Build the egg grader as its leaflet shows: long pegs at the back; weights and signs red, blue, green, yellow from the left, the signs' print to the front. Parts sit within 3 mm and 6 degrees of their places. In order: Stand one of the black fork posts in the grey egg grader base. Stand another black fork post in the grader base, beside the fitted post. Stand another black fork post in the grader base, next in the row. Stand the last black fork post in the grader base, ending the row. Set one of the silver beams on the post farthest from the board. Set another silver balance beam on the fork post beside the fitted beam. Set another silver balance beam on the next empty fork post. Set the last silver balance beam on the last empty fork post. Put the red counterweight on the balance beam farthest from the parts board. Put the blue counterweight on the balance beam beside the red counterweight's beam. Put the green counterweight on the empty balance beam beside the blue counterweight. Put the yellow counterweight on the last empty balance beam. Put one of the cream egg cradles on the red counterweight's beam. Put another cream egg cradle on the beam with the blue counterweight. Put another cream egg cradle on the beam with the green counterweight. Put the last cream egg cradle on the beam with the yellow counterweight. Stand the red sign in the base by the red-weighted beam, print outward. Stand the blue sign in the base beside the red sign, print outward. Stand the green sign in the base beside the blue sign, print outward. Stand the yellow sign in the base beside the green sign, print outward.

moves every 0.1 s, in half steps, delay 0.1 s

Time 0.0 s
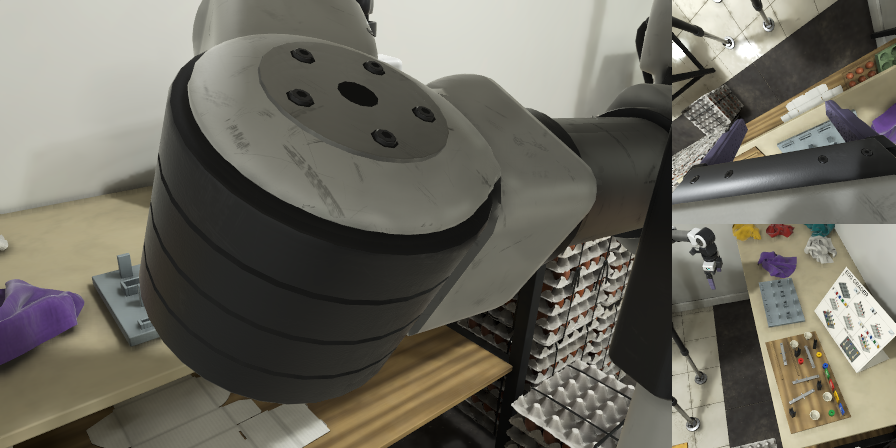C523 R499544376500600500405500468110e497514291

hold
B503498501
B512491504
B524483508
B535474511
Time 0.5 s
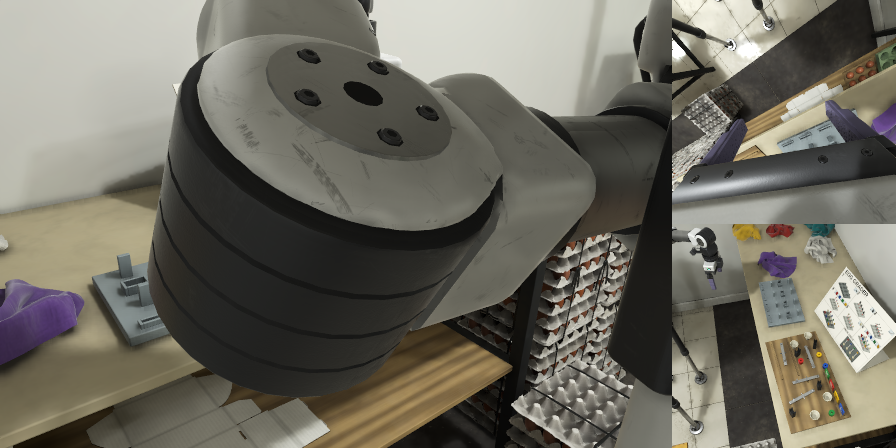C523 R499544378500600500406500467110e498514292

B544468514
B550464516
B553462517
B553462517
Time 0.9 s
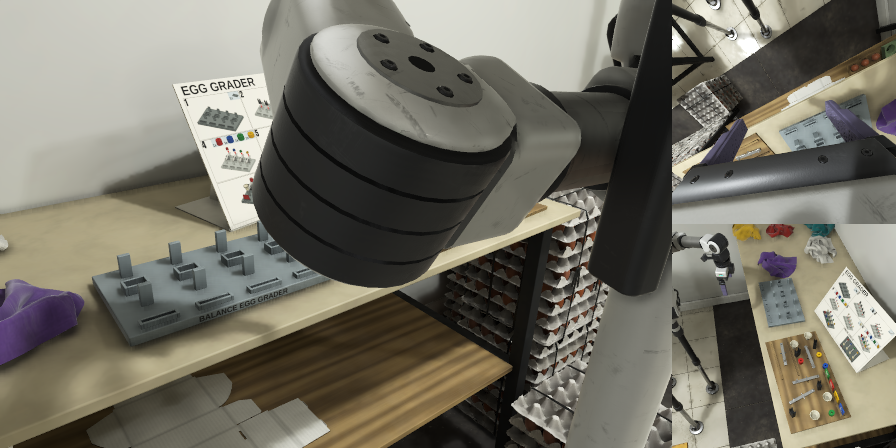C523 R502544396500600500407500463110e504515308

B549465516
B542470514
B532477511
B521485507
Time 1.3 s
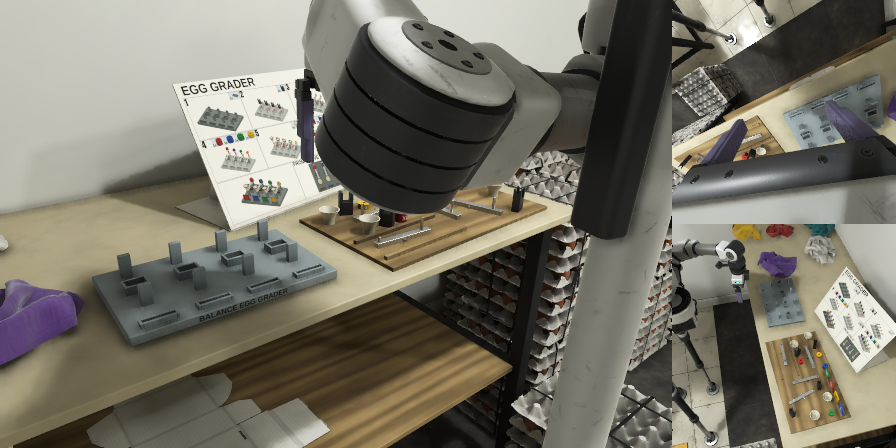C523 R505544415500600500409500459110e510514328

hold
hold
hold
hold
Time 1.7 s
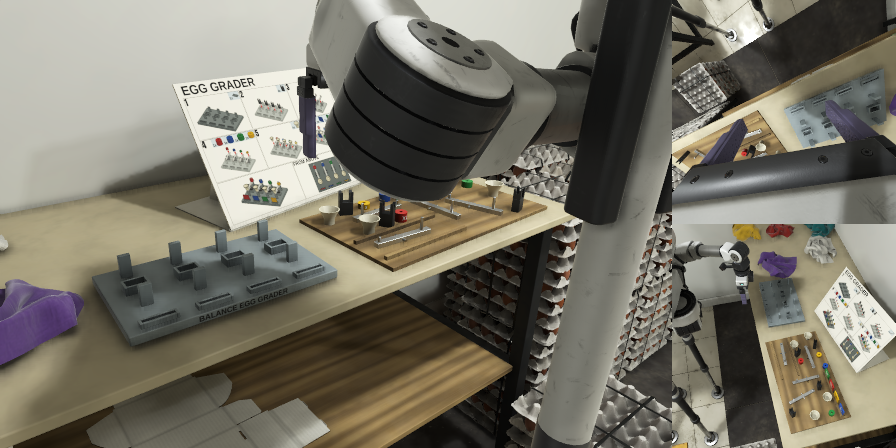C523 R505544418500600500409500459110e511514334

hold
hold
hold
hold
hold
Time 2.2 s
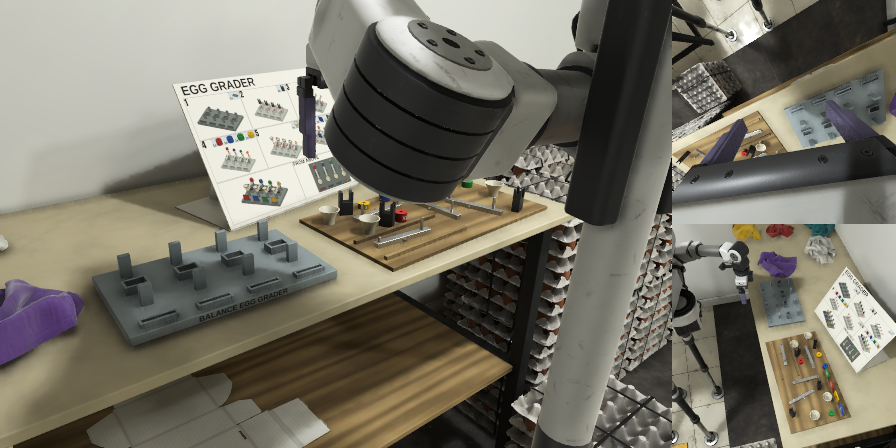C523 R505544418500600500409500459110e511514333

hold
hold
R501504513500488500460e501472503
R500510530500472500460e498448510
R500518550500454500460e485442529
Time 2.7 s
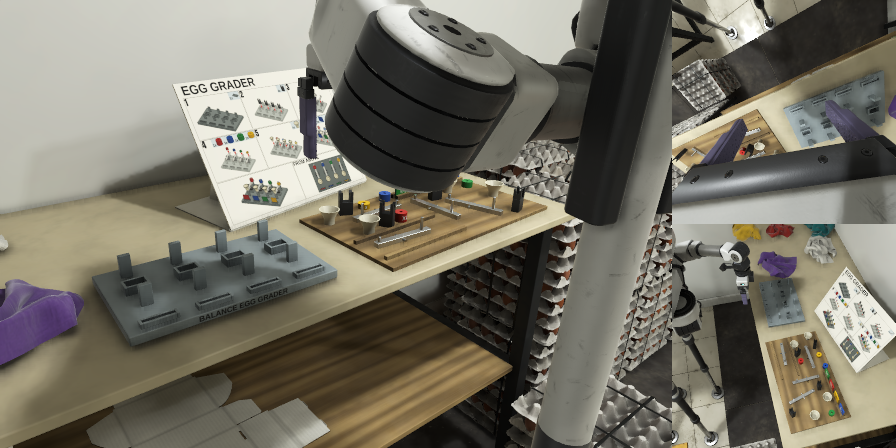C523 R505545420500600500411500454110e511513334

R500524565500440500500e470452548
R499528576500430500460e462458562
R498528580500428500460
R500528581503426499470
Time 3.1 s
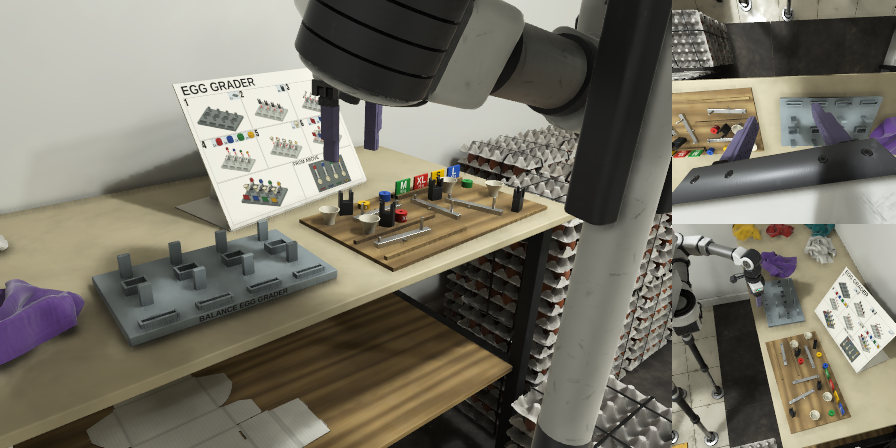C523 R505550434500600499439499421070e506502343

R500526581503426499500e460492572
R500528579502426501500e463494575
R500528581500426500500
R498528580500426500500
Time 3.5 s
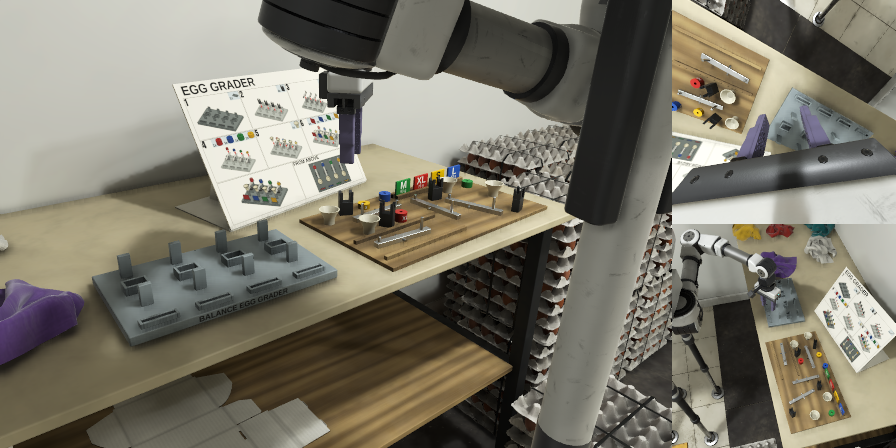C523 R505556450500600500486500401045e498498358

R500528581502426501500
R500528581502426501500
R500528581500426500500
R498528580500426500500
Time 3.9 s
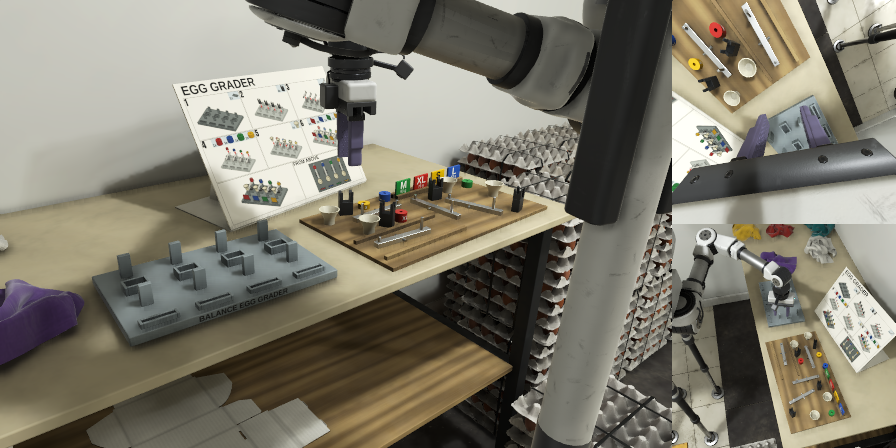C523 R504561466500600500537500407045e494495375

R500528579502426501500
R500528579502426501500
R499528578500426500500
R498528580500426500500
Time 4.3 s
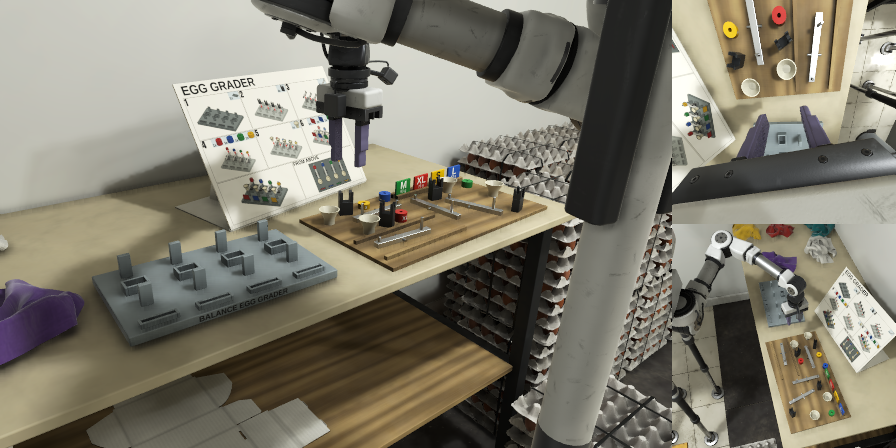C523 R504567482500600500578500438045e492494392

R499528578502426501500
R499528572502426501500
R501526564500430500500
R500524550500436500500
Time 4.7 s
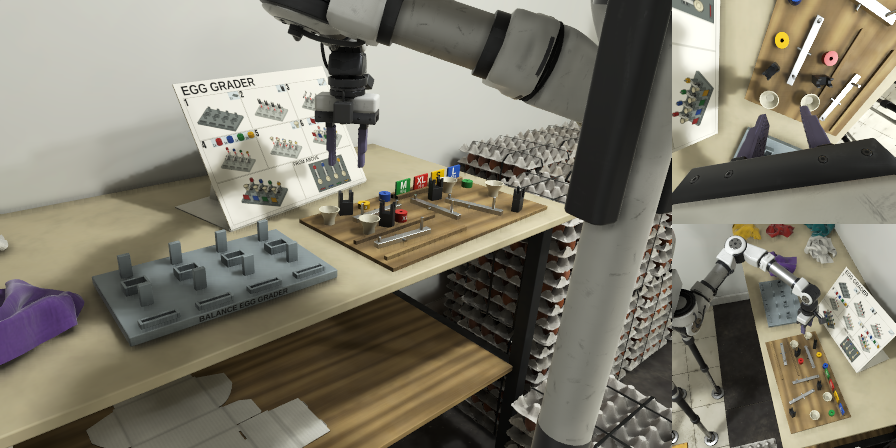C523 R504573497500600500599500485045e492496408

R499522541502444501500
R499526537502460501500
R499530537500478500500
R500536530500490500500
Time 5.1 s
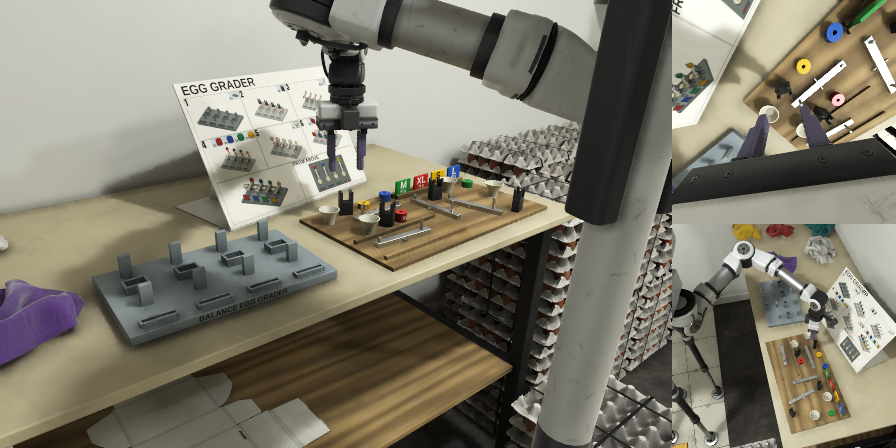C523 R504578506500600500598500519045e494498418

R499536522
R500530509
R501520503
R500510500
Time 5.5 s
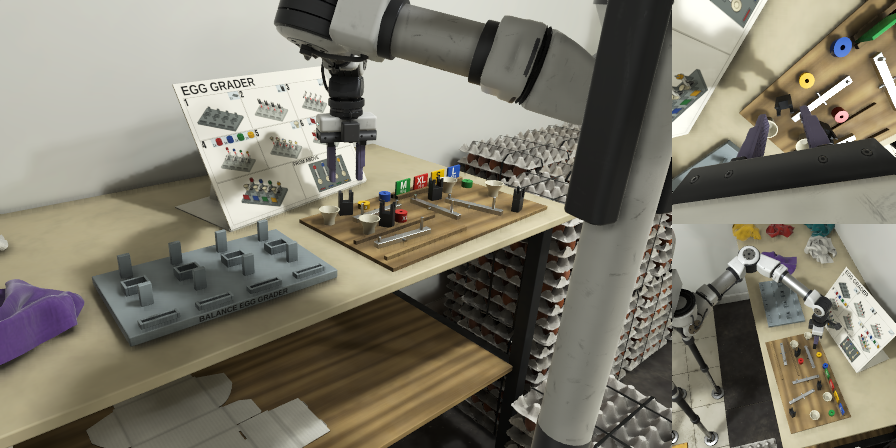C523 R504584510500600500598500522045e494502423

hold
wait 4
R502514496500502500500
R501528492500504500500
R501542494
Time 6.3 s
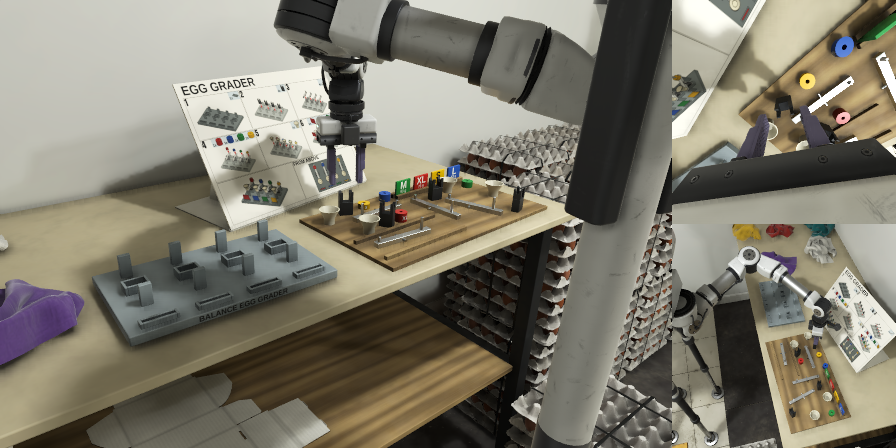C523 R504586510500600500598500521045e494503423

R501544498
R502540501
R500530500
R498516499
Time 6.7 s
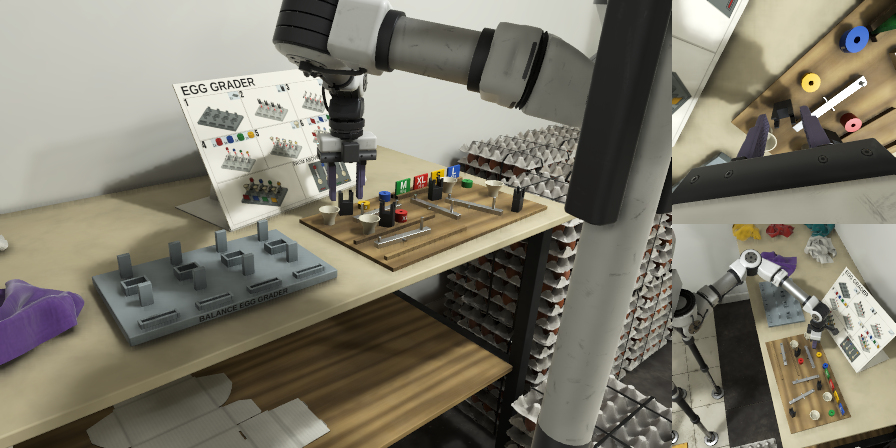C523 R504595509500600500598500520045e493507424

hold
hold
R500500500500500500476
hold
hold
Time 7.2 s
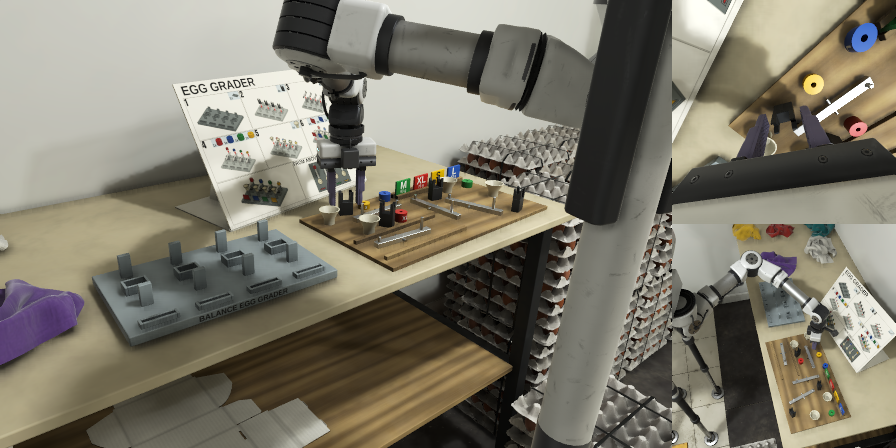C523 R504597509500600500598500520045e493508424

hold
hold
hold
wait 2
R500478500500500500490
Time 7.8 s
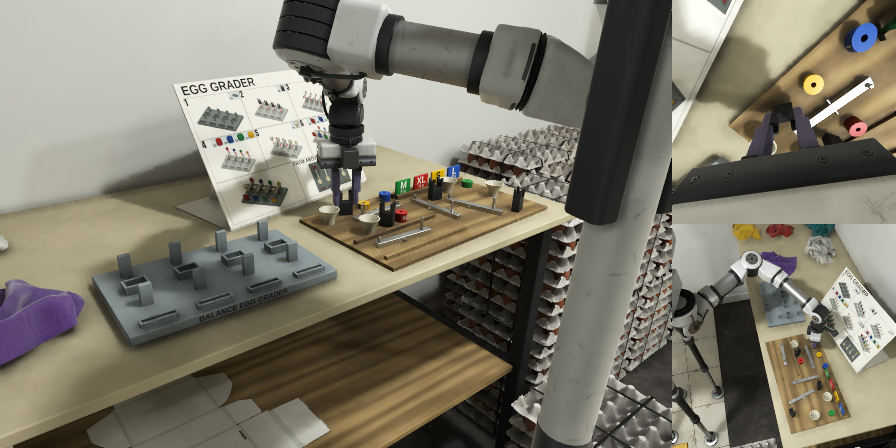C523 R504597509500600500598500520028e493508424

R495456496
R476434476500498500500
R455432452500494500500
R436446431500490500500
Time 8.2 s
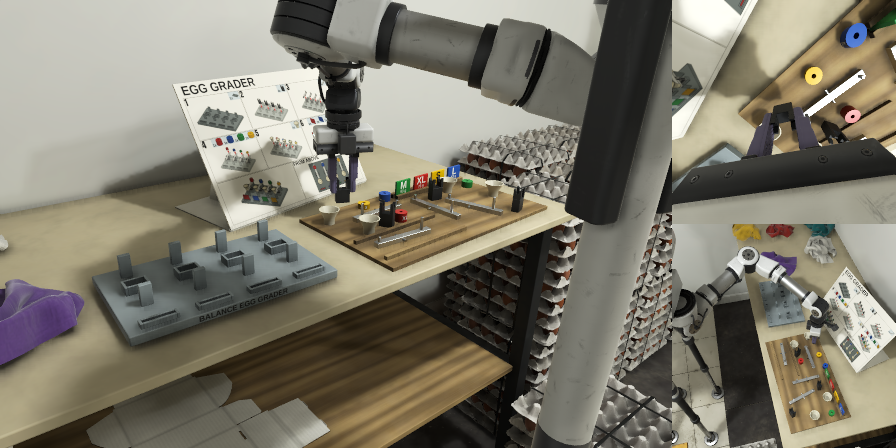C523 R501587506500600500598500521028e493504421

R426468420500486500500
R419486416500486500500
R418494414498486499500
R416498413498488499500
